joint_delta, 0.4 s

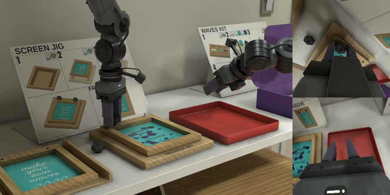R joints 41 46 -102 113 37 -56 -122, 459 -133 123, 78 13 -62, 17 -99 0, 34. L joints 85 17 -135 74 -44 7 -169, 519 184 55, 0 0 -100, 63 -78 0, 41. Torso joints 688. Base. Camera -548 622 450, 85 -44 -27, -46 -89 -1

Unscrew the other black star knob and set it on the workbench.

R500501501501499499500500 L516486466507526515463459 B500500500
